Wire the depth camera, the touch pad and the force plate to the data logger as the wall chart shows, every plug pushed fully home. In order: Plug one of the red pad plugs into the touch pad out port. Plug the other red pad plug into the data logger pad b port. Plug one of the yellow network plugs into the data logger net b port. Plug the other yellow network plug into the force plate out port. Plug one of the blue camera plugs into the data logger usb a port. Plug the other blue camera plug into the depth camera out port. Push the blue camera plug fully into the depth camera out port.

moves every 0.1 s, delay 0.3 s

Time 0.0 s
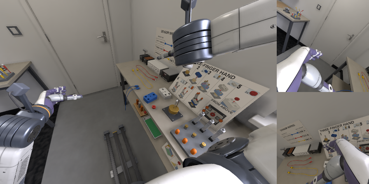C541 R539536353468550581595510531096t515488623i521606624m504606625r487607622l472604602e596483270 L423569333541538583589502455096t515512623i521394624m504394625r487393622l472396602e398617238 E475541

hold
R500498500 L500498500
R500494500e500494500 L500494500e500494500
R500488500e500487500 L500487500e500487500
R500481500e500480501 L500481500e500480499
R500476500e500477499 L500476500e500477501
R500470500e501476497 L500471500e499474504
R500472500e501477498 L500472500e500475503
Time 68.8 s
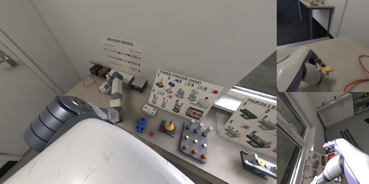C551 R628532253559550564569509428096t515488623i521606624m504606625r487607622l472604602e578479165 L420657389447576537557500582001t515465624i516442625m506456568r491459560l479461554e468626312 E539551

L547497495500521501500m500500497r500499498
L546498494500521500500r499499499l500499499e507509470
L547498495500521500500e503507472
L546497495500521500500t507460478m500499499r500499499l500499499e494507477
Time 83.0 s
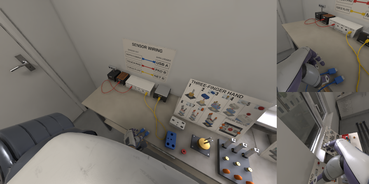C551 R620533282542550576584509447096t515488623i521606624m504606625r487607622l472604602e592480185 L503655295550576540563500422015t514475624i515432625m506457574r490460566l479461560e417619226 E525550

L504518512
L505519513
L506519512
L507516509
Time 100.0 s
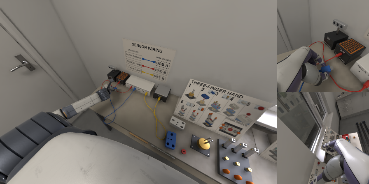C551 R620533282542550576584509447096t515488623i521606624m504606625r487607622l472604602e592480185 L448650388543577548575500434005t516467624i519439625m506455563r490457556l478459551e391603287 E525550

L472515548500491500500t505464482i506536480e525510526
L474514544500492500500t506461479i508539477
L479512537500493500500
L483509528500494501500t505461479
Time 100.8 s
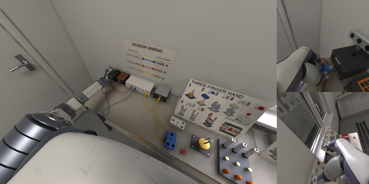C551 R620533282542550576584509447096t515488623i521606624m504606625r487607622l472604602e592480185 L428658420532577556587500451004t518466624i516439625m506455563r490457556l478459551e405607304 E525550

Lt499483494i503519493
Lm500500499r500500499
Lm500500501r500500501
L501500501501501501500
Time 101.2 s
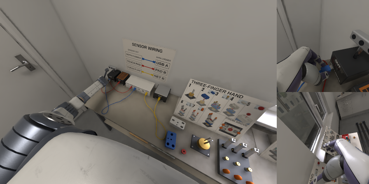C551 R620533282542550576584509447096t515488623i521606624m504606625r487607622l472604602e592480185 L427659422531577556588500452005t518467624i516439625m506455562r490456555l478458550e408608306 E525550

L502500503501503502500
L503500505501505503500
L503500505501505503500
L501500503501504503500
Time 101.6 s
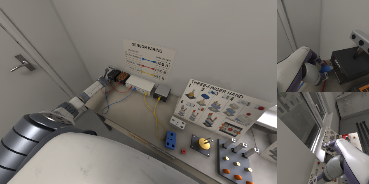C551 R620533282542550576584509447096t515488623i521606624m504606625r487607622l472604602e592480185 L427659423531577556587501451005t517467624i515439625m507454562r490456555l478458550e408608306 E525550

hold
L500499501
hold
hold
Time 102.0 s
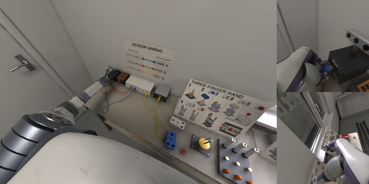C551 R620533282542550576584509447096t515488623i521606624m504606625r487607622l472604602e592480185 L428659424531577555584505446005t517467624i515439625m507454562r490456555l478458550e408607307 E525550

hold
L500500501
L500500503500501500500
L501500504
L502500504
L503500504
L502500504
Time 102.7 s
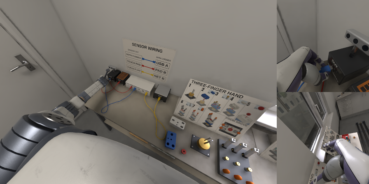C551 R620533282542550576584509447096t515488623i521606624m504606625r487607622l472604602e592480185 L428659425531577555584505446005t517467624i515439625m507454562r490456555l478458550e408607307 E525550

L502500503
L502500504t501478492i505524490
Lt502473489i505528487
Lt503469486i506531484
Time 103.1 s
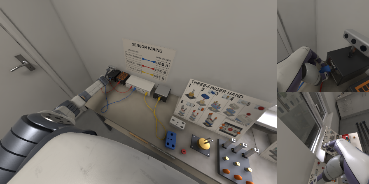C551 R620533282542550576584509447096t515488623i521606624m504606625r487607622l472604602e592480185 L428659426531577555584505445005t516467624i515439625m507454562r490456555l478458550e410607308 E525550

L503500502t505466484i507535481
Lt507463481i508538478
Lt508461479i508539476
hold
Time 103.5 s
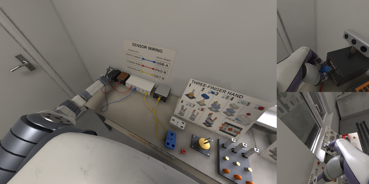C551 R620533282542550576584509447096t515488623i521606624m504606625r487607622l472604602e592480185 L428659427531577555584505446005t513467624i516439625m507454562r490456555l478458550e410607309 E525550

L502500500
L501500498
L499500495
L497500494t508464482i508537479
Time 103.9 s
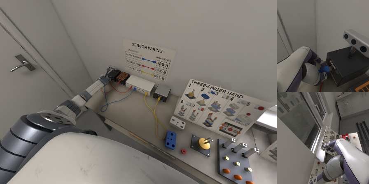C551 R620533282542550576584509447096t515488623i521606624m504606625r487607622l472604602e592480185 L428659427531577555584505446004t513466623i516439625m507454562r490456555l478458550e410607309 E525550

L497500494t507471487i506531484r500500499
L498500496t505479492i504524490m500500499l500500499
Lt504483494i503519492
Li502520492m500501500l501500500
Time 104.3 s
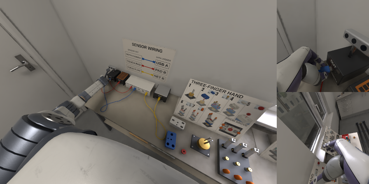C551 R620533282542550576584509447096t515488623i521606624m504606625r487607622l472604602e592480185 L428659425532577555584505445004t514466624i516439625m507454562r490456555l478458550e408607307 E525550

Lm500500501r500500501
hold
hold
L500500501499497498500
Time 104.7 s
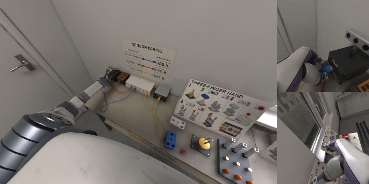C551 R620533282542550576584509447096t515488623i521606624m504606625r487607622l472604602e592480185 L427659424532577555584505445005t516468624i516440625m507455561r490456555l478458550e408607306 E525550

L500501502498495497500e504499505
L500501502498493496500
L500502502498494497500
L501501503
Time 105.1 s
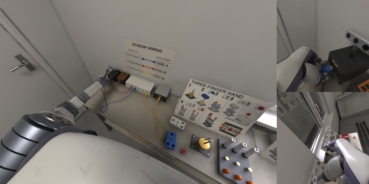C551 R620533282542550576584509447096t515488623i521606624m504606625r487607622l472604602e592480185 L428659424531577555585503447006t517468624i516440625m507454562r490456556l478458550e409607307 E525550

L502500504499498499500
L502500504
L502501504
hold
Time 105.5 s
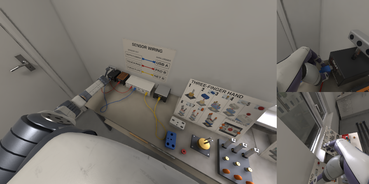C551 R620533282542550576584509447096t515488623i521606624m504606625r487607622l472604602e592480185 L427659425531577556588499453006t517468624i516440625m507454562r490456556l478458550e410608309 E525550

L502499503t503479492i503521491l500500501
L502499503t504474490i504525489
Lt504470487i505528486
Lt505467485i506532484
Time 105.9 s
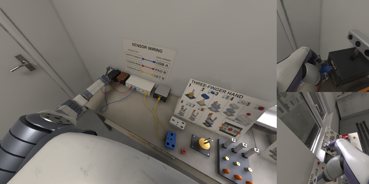C551 R620533282542550576584509447096t515488623i521606624m504606625r487607622l472604602e592480185 L428660427530578555588499453006t516468624i516440625m507454562r490456556l478458550e412608310 E525550

Lt506463481i507535480
L501500502t507460479i508538477
hold
hold
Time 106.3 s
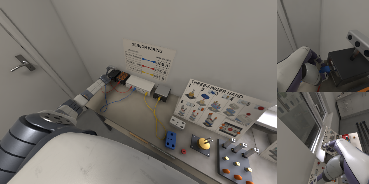C551 R620533282542550576584509447096t515488623i521606624m504606625r487607622l472604602e592480185 L428660427530578555588499453005t515467624i516440625m507454562r490456556l478458551e412608310 E525550

L502498501496497502500
L503496501492494504500
L505496502493491504500
L507498504497490502500
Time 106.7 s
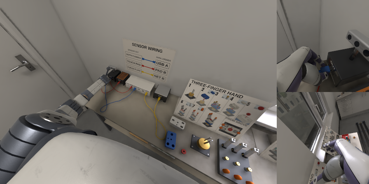C551 R620533282542550576584509447096t515488623i521606624m504606625r487607622l472604602e592480185 L428660427530578555588499453005t515467624i516440625m507454562r490456556l478458551e413608311 E525550

L507500506499492501500
L508500508500495500500
L506501508500497500500
L507501509
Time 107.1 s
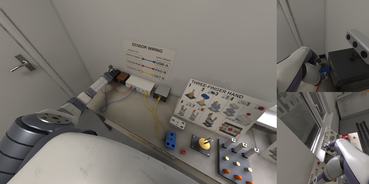C551 R620533282542550576584509447096t515488623i521606624m504606625r487607622l472604602e592480185 L430659427521583552593499464005t515467624i516440625m507454562r490456556l478458551e419608315 E525550

L506501507501499500500
L506500506t511462479
hold
hold
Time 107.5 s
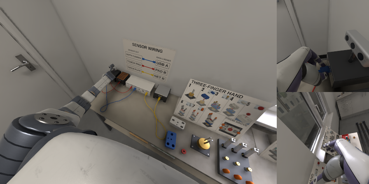C551 R620533282542550576584509447096t515488623i521606624m504606625r487607622l472604602e592480186 L431659429518583552595500468004t513466623i516439625m507454562r490456556l478458551e422608317 E525550

hold
L502500502
L499500500
L499500499
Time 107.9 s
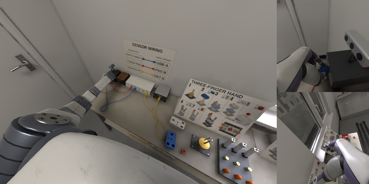C551 R620533282542550576584509447096t515488623i521606624m504606625r487607622l472604602e592480186 L431659429517583553595500468003t512465623i515438625m507454562r490456556l478458551e423608317 E525550

L499500499500500499500t509471487i506532484
Lt503490497i502512497
Lt499501500i500499500
Lt499503500i499497500
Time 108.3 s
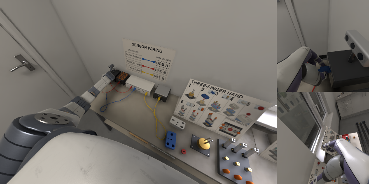C551 R620533282542550576584509447096t515488623i521606624m504606625r487607622l472604602e592480185 L430659428518583553595500468004t514465623i516438625m507454562r490456556l478458551e421608316 E525550

Lt499504500i499495500
Lt501509500i499492500m500501505r500502503l501502503
L500500500t502508501i500494500m500502507r500501503l501503504
Lt502505501i500498500m500500506r500501505l500501504
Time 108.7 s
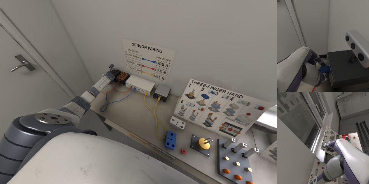C551 R620533282542550576584509447096t515488623i521606624m504606625r487607622l472604602e592480185 L430659428519583553595499468008t513468623i516436625m507454562r490456556l478458551e421608316 E525550

Li500501500m500500506r500501503l500501502
Lm500500505r500503504l500500502
Lm500501504r500501505
Lr500501504l500500502
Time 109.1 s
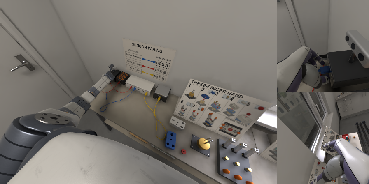C551 R620533282542550576584509447096t515488623i521606624m504606625r487607622l472604602e592480185 L430659428519583553595499468018t514476624i515430625m507455569r490458561l478460555e421608316 E525550

Lm500500501
Lr500500501l500500502
L499500498501502500500
L496501495503505499500
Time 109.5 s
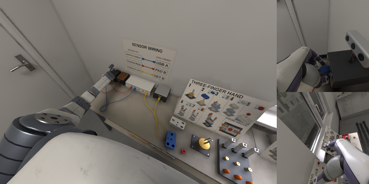C551 R620533282542550576584509447096t515488623i521606624m504606625r487607622l472604602e592480185 L430659428519583553595499468017t514476624i515430625m507456573r490460565l478460557e421608316 E525550

L493501491505508498500l501500501
L492502489506510498500e472498482
L493501490506510498500
L495501492504508498500l500501501
L497501495503506499500
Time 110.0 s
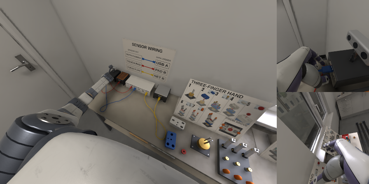C551 R620533282542550576584509447096t515488623i521606624m504606625r487607622l472604602e592480185 L429659426524580555592499461017t514476624i515430625m507456574r490460566l478460559e414609311 E525550

hold
hold
hold
Lt501495500i500505500
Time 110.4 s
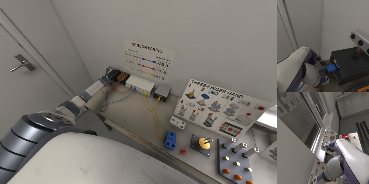C551 R620533282542550576584510447096t515488623i521606624m504606625r487607622l472604602e592480185 L427659424530577557588500452017t514476624i515430625m507456574r490460566l478461560e408608307 E525550

hold
Lt500495500i500506500
Lt500496500i500506500
Lt500496500i501506500
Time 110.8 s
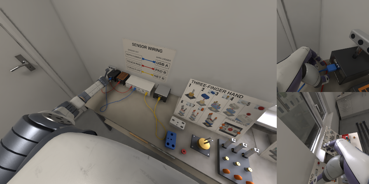C551 R620533282542550576584509447096t515488623i521606624m504606625r487607622l472604602e592480185 L427660423531577557588500452012t515472624i515434626m507456574r490460566l478461560e408608307 E525550

Lt500496500i501506500
Lt500496500i501505500
Lt500496500i500503500
Lt500498499i500503499
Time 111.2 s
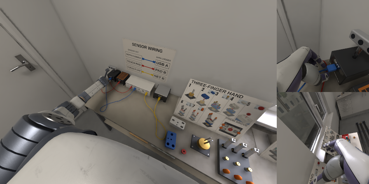C551 R620533282542550576584509447096t515488623i521606624m504606625r487607622l472604602e592480185 L427660423531577557588500452004t515468624i516441626m507456574r490460566l478461560e408608307 E525550

Lt501491497i502510496m500500499r500500498l501499498
Lt501486495i503516494m500500497r500500497l501500497
L501500501t501484494i503518493
L501499501t502482494i503519492m500500497r500500497l501500497
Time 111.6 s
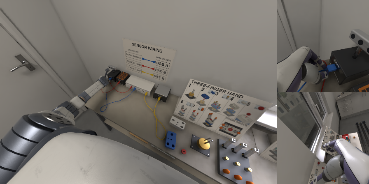C551 R620533282542550576584509447096t515488623i521606624m504606625r487607622l472604602e592480185 L427660423530577557588500452000t515464624i516444625m507456574r490460566l478461560e408608307 E525550

Lt502484494i503518492m500500497r500500497
Lt502486495i503515494m500500497l501499498
Lt501489496i502513495m500500497r500500497l500500498
L503500503t500491497i500511496m500500497l500500498
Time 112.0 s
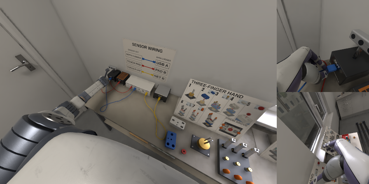C551 R620533282542550576584509447096t515488623i521606624m504606625r487607622l472604602e592480185 L427660424530577557588500452000t515462623i517446625m507456570r490460562l479461556e409608307 E525550

L503500504t500493498i500509497m500500497r500499497l500500498
L504500505t501495498i501508497m500500497l500499498
L504501506t501496499i501507498m500499498
L504501507500500499500t502497499i501505498r499498500l500499500
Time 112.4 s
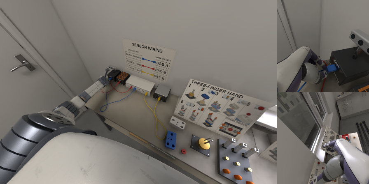C551 R620533282542550576584509447096t515488623i521606624m504606625r487607622l472604602e592480185 L427659424530577557588501452000t514462623i516446625m507456566r490460559l479460553e409608308 E525550

L505501507m500500501
Li501504499m500501502r500499501l500500501
Lt502494499i501505499r500500501l500500501
Lt502491498i501508497
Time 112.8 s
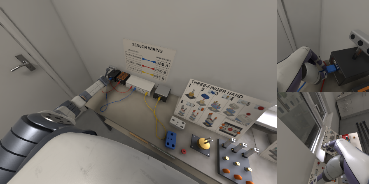C551 R620533282542550576584510447096t515488623i521606624m504606625r487607622l472604602e592480186 L427660425530577556588500453000t513464624i516446625m507455564r490458558l479459552e410608309 E525550

Lt502492498m500499499r500500499l500499499
L506501507t502494498i501506498m500499498
Lt502495499i501505499m500500499
Lt502496499i501504499m500500501r500500501l501501501
L505501506
L504501504t502497499i501503499m500500503r500501502l501501502
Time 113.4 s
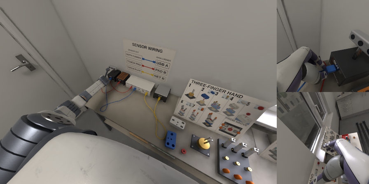C550 R620532282542550576584510447096t515488623i521606624m504606625r487607622l472604602e592480186 L427660425530577556588500453000t513464624i516446625m507455564r490458558l478458552e410608309 E525550

L503500501i500502499
L503500500t502500500i500499500m500501503r500500502l500500502
Lt501506500i499492500m500502504r500500502
L502500501t501509501i499489500m499501504
Lt501510501i499488500m499501504r500500502l500500502
